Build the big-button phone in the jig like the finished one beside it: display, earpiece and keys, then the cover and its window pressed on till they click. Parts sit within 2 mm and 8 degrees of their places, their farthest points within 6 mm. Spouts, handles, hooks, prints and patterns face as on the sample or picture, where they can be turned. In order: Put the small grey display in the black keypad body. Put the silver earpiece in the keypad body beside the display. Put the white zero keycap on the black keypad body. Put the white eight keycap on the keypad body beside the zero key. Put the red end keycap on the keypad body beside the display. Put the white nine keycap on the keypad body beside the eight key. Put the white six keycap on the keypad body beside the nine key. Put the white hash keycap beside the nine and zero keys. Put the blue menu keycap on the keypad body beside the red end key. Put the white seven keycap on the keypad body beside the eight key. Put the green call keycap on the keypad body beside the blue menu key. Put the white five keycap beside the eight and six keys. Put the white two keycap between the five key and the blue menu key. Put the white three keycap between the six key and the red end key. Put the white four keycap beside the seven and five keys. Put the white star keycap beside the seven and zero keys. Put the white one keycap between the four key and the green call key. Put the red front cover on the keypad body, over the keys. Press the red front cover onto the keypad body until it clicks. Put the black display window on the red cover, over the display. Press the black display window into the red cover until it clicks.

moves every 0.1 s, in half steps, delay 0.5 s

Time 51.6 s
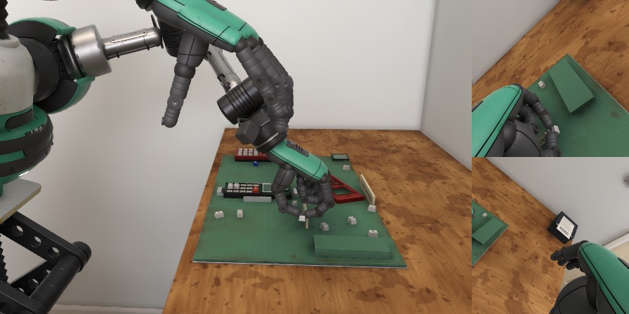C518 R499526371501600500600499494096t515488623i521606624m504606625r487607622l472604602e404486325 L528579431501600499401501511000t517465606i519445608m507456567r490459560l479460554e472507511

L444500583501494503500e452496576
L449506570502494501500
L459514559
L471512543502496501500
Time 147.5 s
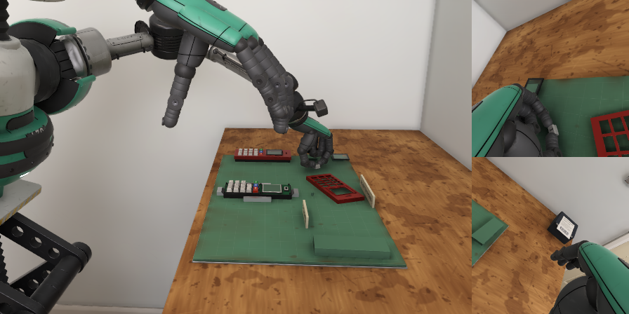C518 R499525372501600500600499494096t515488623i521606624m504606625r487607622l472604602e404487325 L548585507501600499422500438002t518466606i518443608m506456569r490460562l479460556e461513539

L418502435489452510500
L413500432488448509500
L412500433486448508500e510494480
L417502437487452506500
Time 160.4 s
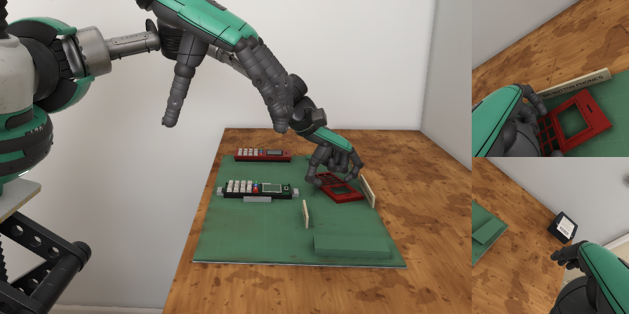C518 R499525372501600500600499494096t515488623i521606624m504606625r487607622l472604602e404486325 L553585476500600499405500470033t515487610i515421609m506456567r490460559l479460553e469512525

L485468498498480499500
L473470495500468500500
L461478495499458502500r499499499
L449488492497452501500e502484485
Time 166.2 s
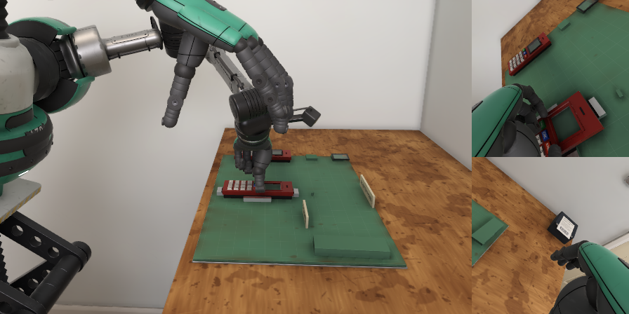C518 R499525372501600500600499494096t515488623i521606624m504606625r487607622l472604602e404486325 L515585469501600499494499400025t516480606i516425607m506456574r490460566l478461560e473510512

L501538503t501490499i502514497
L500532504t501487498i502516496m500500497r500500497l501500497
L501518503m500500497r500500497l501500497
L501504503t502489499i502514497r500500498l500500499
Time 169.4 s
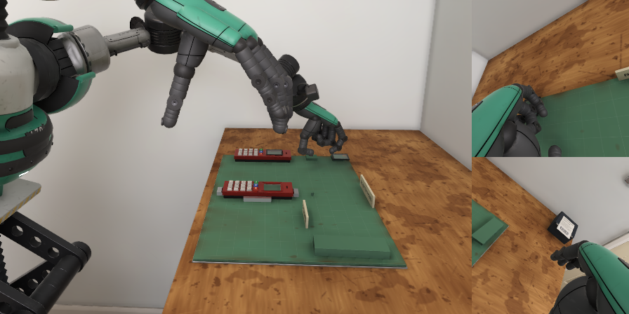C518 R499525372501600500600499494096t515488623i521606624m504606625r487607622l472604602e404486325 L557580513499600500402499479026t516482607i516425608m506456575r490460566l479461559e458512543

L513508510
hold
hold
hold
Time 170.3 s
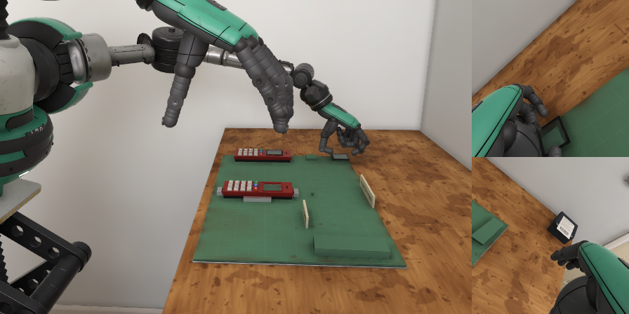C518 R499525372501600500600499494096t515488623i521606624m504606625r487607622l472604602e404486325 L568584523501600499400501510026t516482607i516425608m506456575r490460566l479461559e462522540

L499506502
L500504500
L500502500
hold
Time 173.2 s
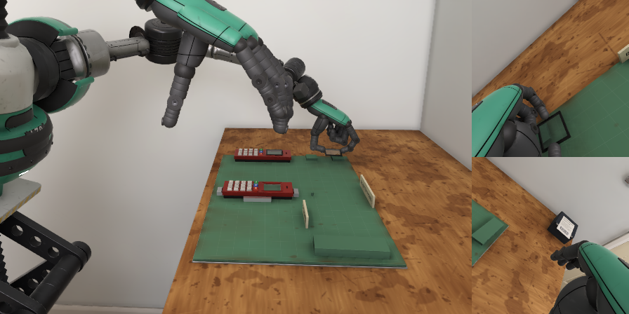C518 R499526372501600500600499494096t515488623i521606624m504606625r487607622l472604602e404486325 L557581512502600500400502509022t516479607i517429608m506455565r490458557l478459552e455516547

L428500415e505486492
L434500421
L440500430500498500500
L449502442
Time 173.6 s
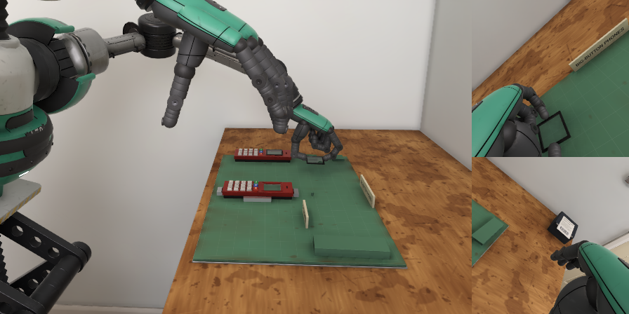C518 R499526372501600500600499494096t515488623i521606624m504606625r487607622l472604602e404486325 L544581497502600500400502508022t516479607i517429608m506455565r490458557l478459552e452513549

L458506450
L468508464
L478506475
L489502488
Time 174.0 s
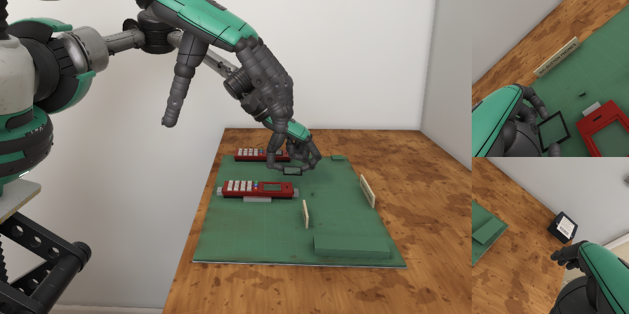C518 R499525372501600500600499494096t515488623i521606624m504606625r487607622l472604602e404486325 L528581478503600500400503507022t516479607i517429608m506455565r490458557l478459552e454511547

hold
L500500500
hold
hold
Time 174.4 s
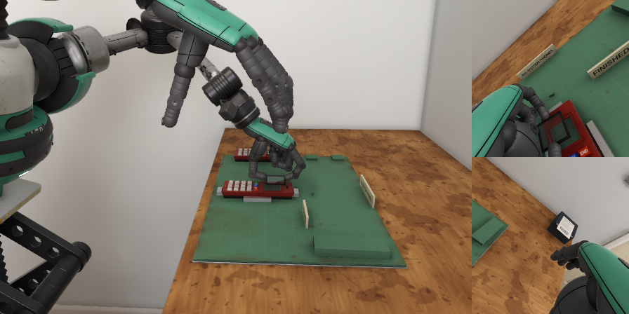C518 R499526372501600500600499494096t515488623i521606624m504606625r487607622l472604602e404486325 L522583470502600500400502506022t516479607i517429608m506455565r490458557l478459552e456511544

L500500500494498499500
L500502500489498498500t500497499i500506497r500499500e491500511
L500504500491498499500
L500504500
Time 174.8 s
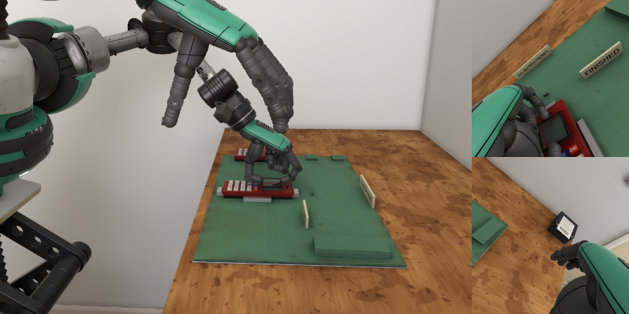C518 R499525372501600500600499494096t515488623i521606624m504606625r487607622l472604602e404486325 L521583469502600500400502506022t516479607i517429608m506455565r490458557l478459552e457511544

L500504500498500499500
L500502500
hold
Lt500497499i501504498
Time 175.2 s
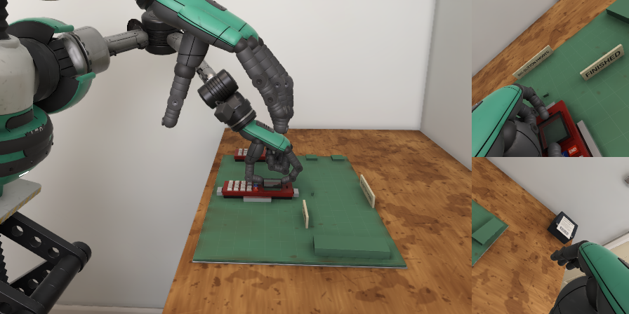C518 R499525372501600500600499494096t515488623i521606624m504606625r487607622l472604602e404486325 L521583469503600496400503505022t517479607i517429608m506455565r490458557l478459552e456511545

L500500500t500499500i500501500
Lt500501500i500499500
Lt500502500
Lt500503500i500498500
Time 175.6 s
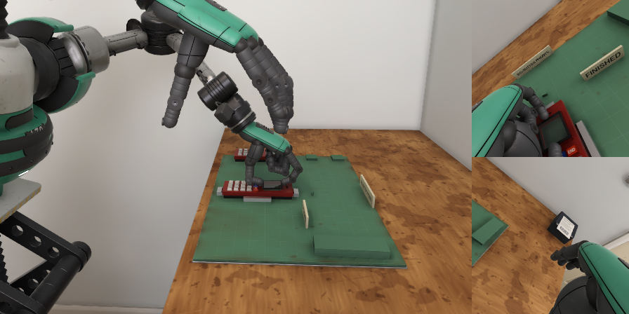C518 R499526372501600500600499494096t515488623i521606624m504606625r487607622l472604602e404486325 L521584469504600494400504505022t517479607i517429608m506455565r490457557l478459552e456512545

Lt499503500i500497500
hold
Lt499503501
hold
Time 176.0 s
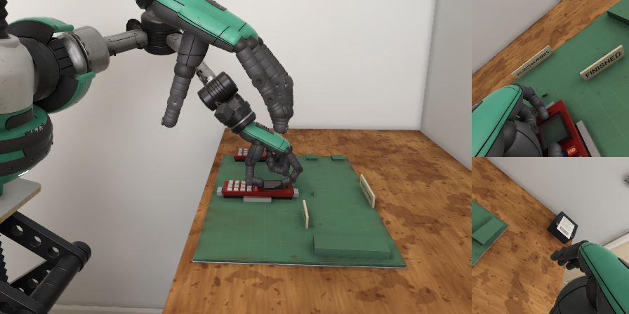C518 R499526372501600500600499494096t515488623i521606624m504606625r487607622l472604602e404486325 L521584469504600494400504505023t517480607i517428608m506455565r490457557l478459552e456512545

L499498502
L499494502t499503500
hold
L498496499t500502500i500499500m500500501r500500501l500500501
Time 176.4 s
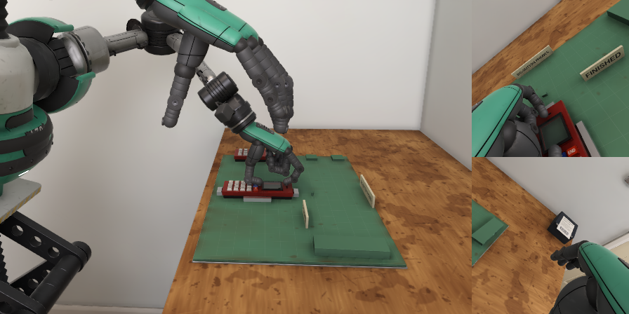C518 R499526371501600500600499494096t515488623i521606624m504606625r487607622l472604602e404486325 L521584469504600494400504505026t516481607i517426608m506455565r490457557l478459552e456512545

Lt501498500m500501505r500500502l500500503
Lm500500506r500503504l500501503
Lt500498499i500503500m500501508r500502508l501502507
L500498500502500501500t500494499i500505500
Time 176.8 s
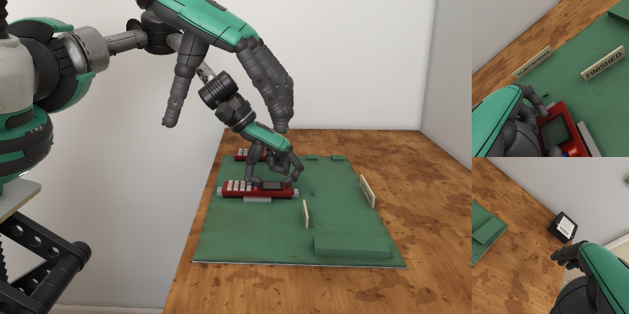C518 R499525372501600500600499494096t515488623i521606624m504606625r487607622l472604602e404486325 L521583469503600494400504505029t515484607i517426608m506455565r490457557l478459552e455511545

L500496500503500502500i500505500r500500504
L500496500505500503500t501496500i501505500
L500496500505500503500
L500498500505500503500i500502500
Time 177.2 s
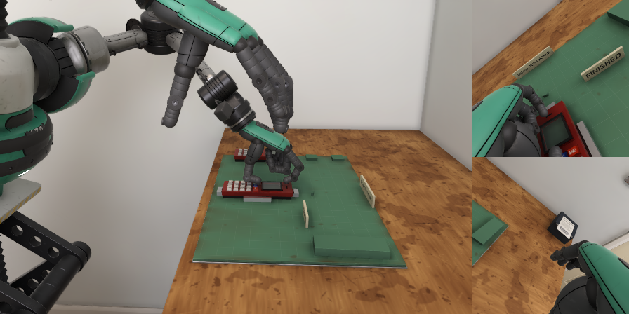C518 R499526372501600500600499494096t515488623i521606624m504606625r487607622l472604602e404486325 L521583469504600494400504505027t516482607i517425608m506456571r490460562l478460556e455511545

L500500500503500502500t500497500
L498504499503500502500t500497500
L498508499t500497499i501505498m500500499r500500499l500500499
L500512500t500499500i500501500m500499500r500500499
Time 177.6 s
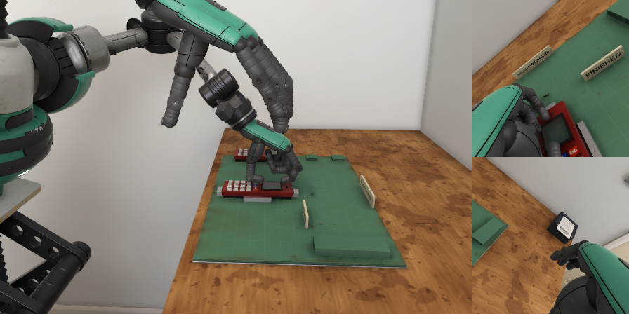C518 R499526372501600500600499494096t515488623i521606624m504606625r487607622l472604602e404486325 L521582469501600498400501505018t517477606i518432608m506457574r490460566l479461560e456510544

L500516500i500499500r501500500
L500520500m500500501r500500501
L499528502500500500500l501500501
L499534502i499497502
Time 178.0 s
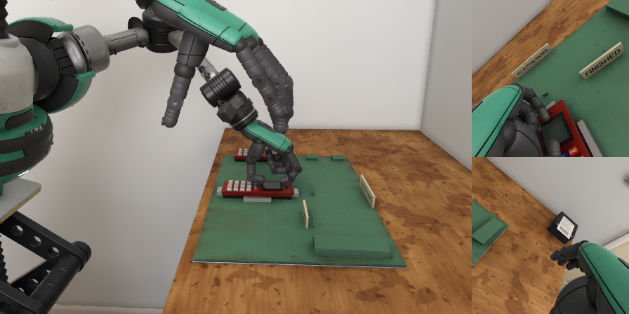C518 R499525372501600500600499494096t515488623i521606624m504606625r487607622l472604602e404486325 L521584469500600500400500505013t517474606i518435607m506457574r490460566l478461559e457510543

L500538500t501501502i499497503
L502538501
L502536501t501500502i500500502m500500499r500500499l500500499
L501524503t501496501i500503501m500500497r500500497l500500498
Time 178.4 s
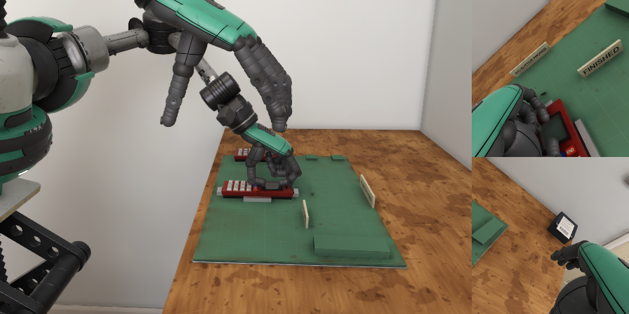C518 R499525372501600500600499494096t515488623i521606624m504606625r487607622l472604602e404486325 L521585469502600499400502505013t516473605i518434606m506457575r490460566l479461560e458511543

L501510503t501495500i500505500r500500498
L502496501t501498501i500502501e497488501
L500482500t500503502i499497502m500500501r500500501l500500501
L497480501t500507502i499493502m500500502
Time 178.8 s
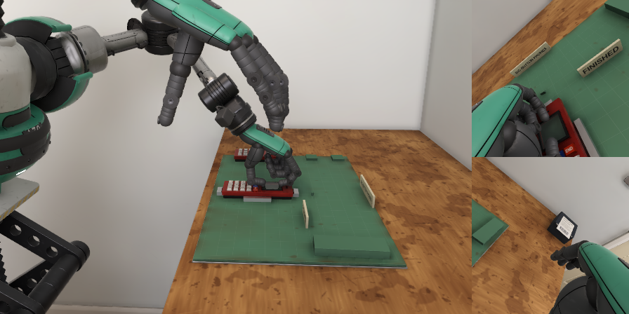C518 R498525372501600500600499494096t515488623i521606624m504606625r487607622l472604602e404486325 L521585469502600499400502505013t516473604i518434605m506457574r490460567l479461560e458512543

L497488501t500507501m500500502r500500501
Ll500500501
hold
hold
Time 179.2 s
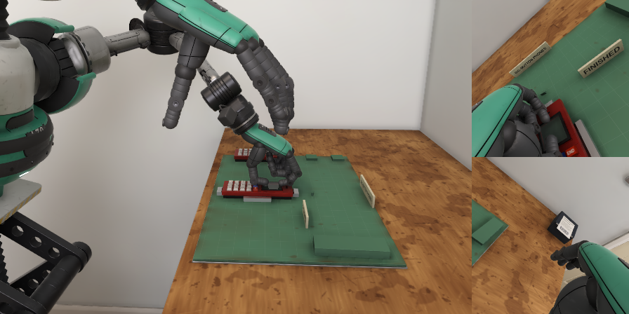C518 R500526371501600500600499494096t515488623i521606624m504606625r487607622l472604602e404487325 L521584469500600500400500505010t517471605i518435607m506457572r490460565l479461558e458510543

hold
L499488502t499505500i499494500
L500476504t498511506i498489506
L498458511t498514513i498484514
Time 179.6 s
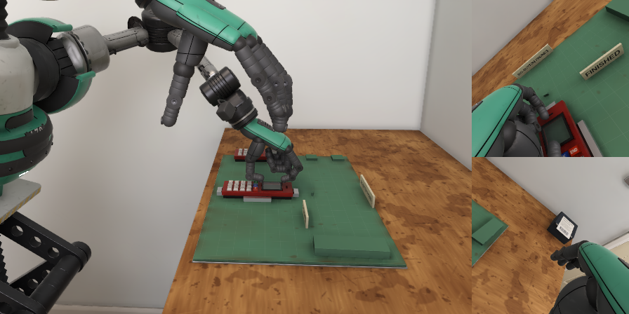C518 R499525372501600500600499494096t515488623i521606624m504606625r487607622l472604602e404486325 L521582469500600500400500505019t517477606i517429608m506457574r490460566l478461560e457510543

L496446521t499514515i499490514
L493434534
L491428541i501498503e459482531
L491428544i500498501
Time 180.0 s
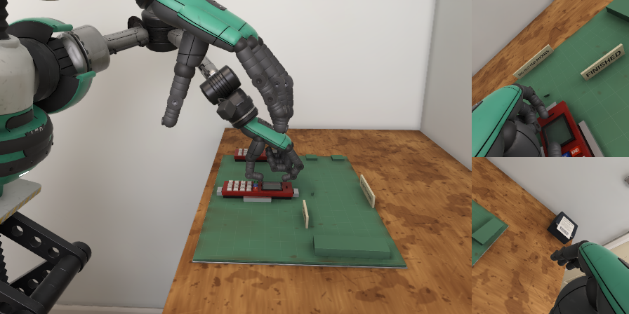C518 R499525372501600500600499494096t515488623i521606624m504606625r487607622l472604602e404486325 L521580470500600500400500505027t516482608i516423609m506457574r490460566l478461560e456509544

L492436542
L493454534
L495468523
L498484511
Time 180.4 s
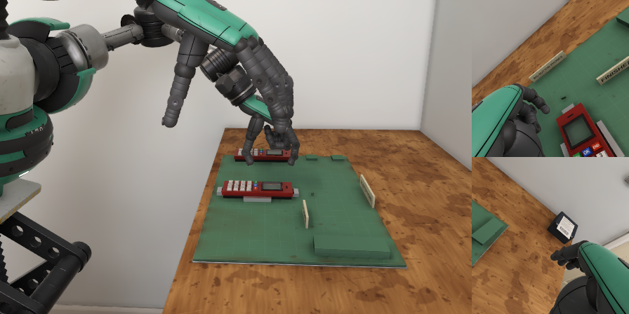C518 R499525372501600500600499494096t515488623i521606624m504606625r487607622l472604602e404486325 L519565477501600499400501505047t515496623i515412624m506457574r490460566l478461560e450506549

hold
hold
hold
hold
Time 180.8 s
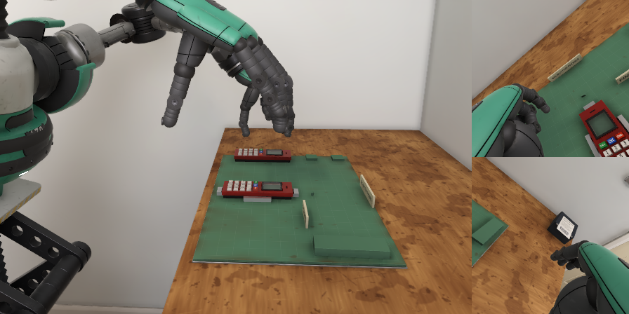C518 R499525372501600500600499494096t515488623i521606624m504606625r487607622l472604602e404486325 L518557483501600499400501505047t515496623i515411624m506457574r490460566l478461560e443506554

hold
hold
hold
hold
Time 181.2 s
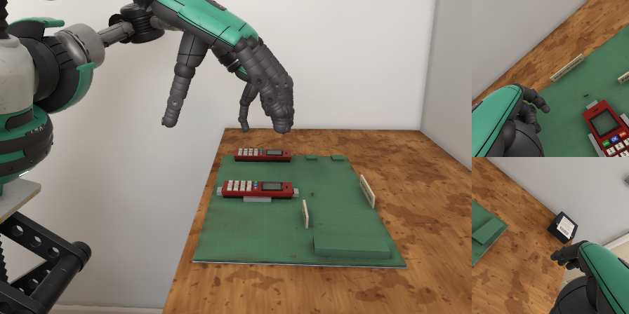C518 R499525372501600500600499494096t515488623i521606624m504606625r487607622l472604602e404486325 L518556483500600499400501505048t515496623i515411624m506457574r490460566l478461560e443506554

hold
hold
hold
hold
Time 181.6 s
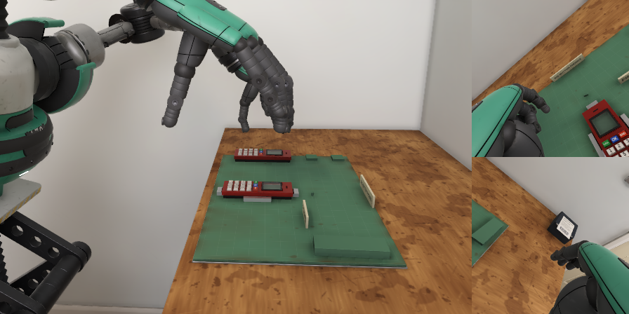C518 R499525372501600500600499494096t515488623i521606624m504606625r487607622l472604602e404486325 L518556483500600499400500505048t515496623i515411624m506457574r490460566l478461560e443506554

hold
hold
hold
hold
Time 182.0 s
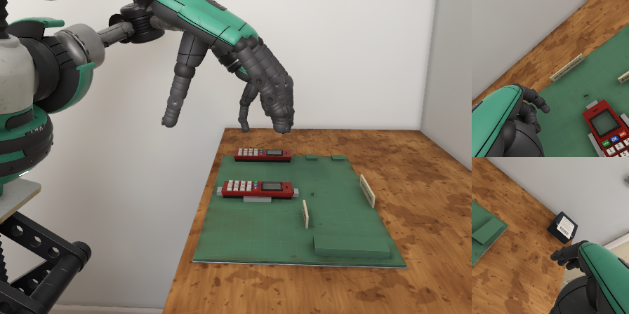C518 R499525372501600500600499494096t515488623i521606624m504606625r487607622l472604602e404486325 L518556483500600499400500505048t515496623i515411624m506457574r490460566l478461560e443506554

done
